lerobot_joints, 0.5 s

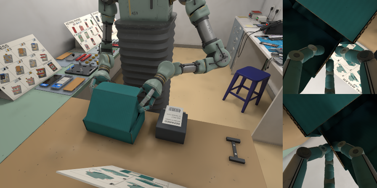R joints -2 15 -26 118 -1 -48 18, 507 -108 116, 92 22 -33, 21 42 88, 0, tips 0 -5 145, 9 5 147, -6 2 145. L joints 19 37 -58 116 -10 -51 57, 517 101 114, 88 -34 -33, -16 44 -88, 26, tips 0 20 146, 18 -11 147, -18 -11 147. Torso joints 484. Base. Camera 969 281 555, -75 -27 -61, -31 95 -4
{"right_j1.pos": -2.3, "right_j2.pos": 15.2, "right_j3.pos": -26.4, "right_j4.pos": 118.1, "right_j5.pos": -0.6, "right_j6.pos": -48.3, "right_j7.pos": 18.2, "right_grip.pos": 0, "right_thumb_x.pos": 0.0, "right_thumb_y.pos": -5.3, "right_thumb_z.pos": 145.0, "right_index_x.pos": 9.2, "right_index_y.pos": 5.4, "right_index_z.pos": 147.2, "right_middle_x.pos": -6.1, "right_middle_y.pos": 1.7, "right_middle_z.pos": 145.2, "left_j1.pos": 18.7, "left_j2.pos": 36.9, "left_j3.pos": -57.5, "left_j4.pos": 115.6, "left_j5.pos": -9.8, "left_j6.pos": -51.5, "left_j7.pos": 57.3, "left_grip.pos": 18, "left_thumb_x.pos": 0.0, "left_thumb_y.pos": 20.4, "left_thumb_z.pos": 146.5, "left_index_x.pos": 18.2, "left_index_y.pos": -10.5, "left_index_z.pos": 146.8, "left_middle_x.pos": -18.1, "left_middle_y.pos": -10.7, "left_middle_z.pos": 146.8, "t1.pos": 484.1, "forward.pos": 0.0, "left.pos": 0.0, "turn_left.pos": 0.0}

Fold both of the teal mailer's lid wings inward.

{"right_j1.pos": -2.0, "right_j2.pos": 15.6, "right_j3.pos": -26.7, "right_j4.pos": 118.0, "right_j5.pos": 0.1, "right_j6.pos": -48.4, "right_j7.pos": 18.0, "right_grip.pos": 27, "right_thumb_x.pos": 0.0, "right_thumb_y.pos": 21.0, "right_thumb_z.pos": 125.5, "right_index_x.pos": -25.9, "right_index_y.pos": -15.4, "right_index_z.pos": 113.1, "right_middle_x.pos": 26.8, "right_middle_y.pos": -15.3, "right_middle_z.pos": 113.7, "left_j1.pos": 18.9, "left_j2.pos": 38.8, "left_j3.pos": -58.8, "left_j4.pos": 118.5, "left_j5.pos": -8.6, "left_j6.pos": -53.9, "left_j7.pos": 58.0, "left_grip.pos": 18, "left_thumb_x.pos": 0.0, "left_thumb_y.pos": 21.0, "left_thumb_z.pos": 147.0, "left_index_x.pos": 17.5, "left_index_y.pos": -10.4, "left_index_z.pos": 146.5, "left_middle_x.pos": -17.4, "left_middle_y.pos": -9.9, "left_middle_z.pos": 146.9, "t1.pos": 482.7, "forward.pos": -0.2, "left.pos": 0.0, "turn_left.pos": 0.0}
